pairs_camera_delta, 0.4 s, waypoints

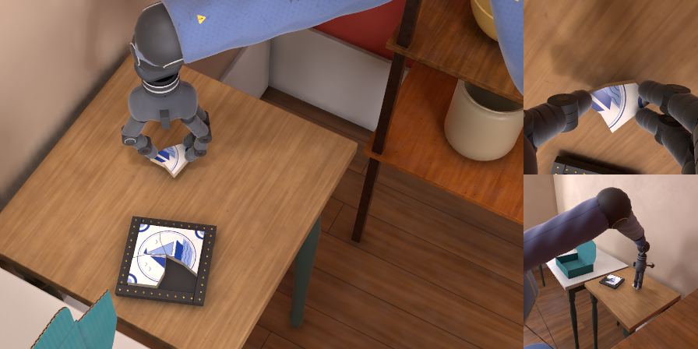R -163 -47 1516, -3 54 84, 99 -11 10, 44, tips 0 -30 177, 15 36 178, -15 37 178. Base. Camera 1311, 2 -54 -84

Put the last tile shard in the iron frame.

position x=+13 y=+71 z=-73 rotation rx=-0.9 ry=+14.7 rz=+22.1 grip=-15 thumb thumb_x=+0 thumb_y=+19 thumb_z=-7 index index_x=+0 index_y=-16 index_z=-4 middle middle_x=+0 middle_y=-16 middle_z=-4 | base forward=+0 left=+0 turn_left=+0.0
